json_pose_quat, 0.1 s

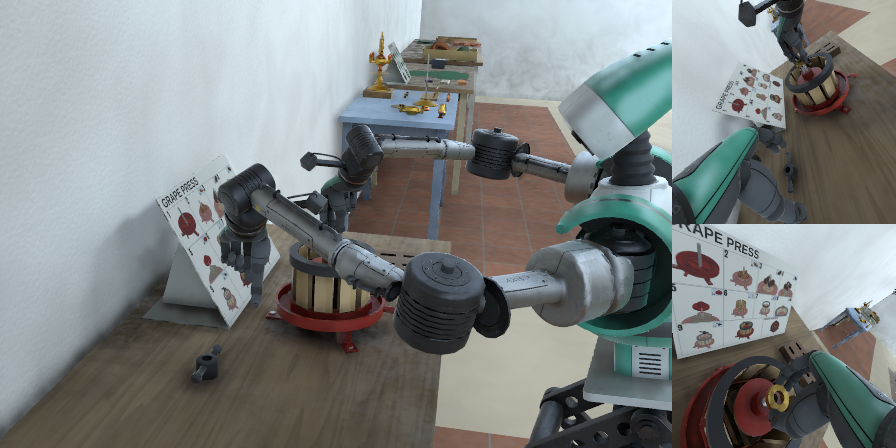R 602 -51 209, 0 -1 -100, 71 -70 0, 32, tips 15 21 124, 24 68 126, 7 67 126, -10 42 56, -22 42 51. L 588 281 212, 0 0 -100, -54 84 0, 82, tips 15 1 124, 24 -96 125, 6 -95 125, -10 -40 66, -21 -39 60. Base. Camera 16 1242 697, 39 -87 -32, -91 -42 4
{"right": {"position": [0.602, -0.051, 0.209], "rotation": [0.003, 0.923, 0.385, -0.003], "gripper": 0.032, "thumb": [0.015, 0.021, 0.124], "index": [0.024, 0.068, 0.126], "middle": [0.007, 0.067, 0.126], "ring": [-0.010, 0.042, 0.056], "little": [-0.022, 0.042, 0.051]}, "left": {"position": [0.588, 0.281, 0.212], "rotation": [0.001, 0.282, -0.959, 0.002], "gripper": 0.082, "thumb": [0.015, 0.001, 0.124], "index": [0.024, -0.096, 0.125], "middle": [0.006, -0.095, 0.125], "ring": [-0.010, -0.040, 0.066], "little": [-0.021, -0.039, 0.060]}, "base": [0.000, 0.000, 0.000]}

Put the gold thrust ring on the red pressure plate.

{"right": {"position": [0.602, -0.052, 0.208], "rotation": [0.004, 0.923, 0.386, 0.000], "gripper": 0.017, "thumb": [0.016, 0.033, 0.122], "index": [0.023, 0.062, 0.125], "middle": [0.006, 0.062, 0.124], "ring": [-0.010, 0.041, 0.057], "little": [-0.021, 0.042, 0.051]}, "left": {"position": [0.587, 0.281, 0.212], "rotation": [0.001, 0.283, -0.959, 0.001], "thumb": [0.016, 0.002, 0.124], "index": [0.024, -0.095, 0.125], "ring": [-0.010, -0.040, 0.067]}}
